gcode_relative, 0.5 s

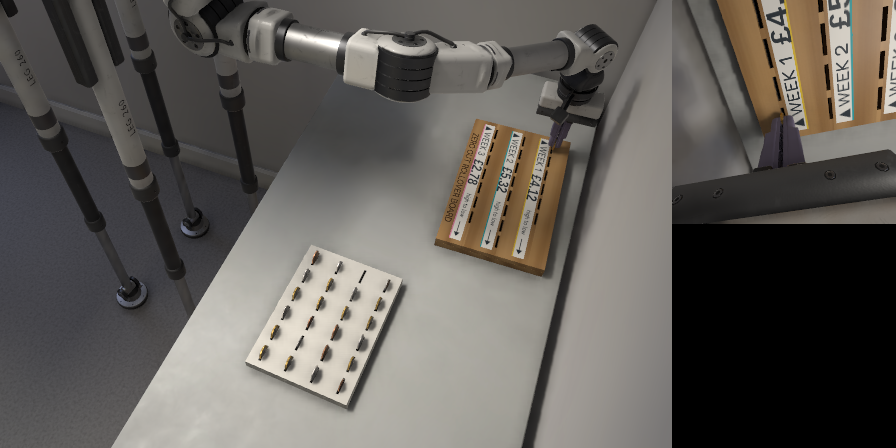R 829 304 49, 1 -1 -100, -98 -18 -1, 2. Base. Camera 897 -682 978, -30 51 -81, 86 51 0

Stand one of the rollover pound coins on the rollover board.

G91 G1 X0.1 Y0.0 Z-9.5 A0.0 B0.0 C0.0 S15.6
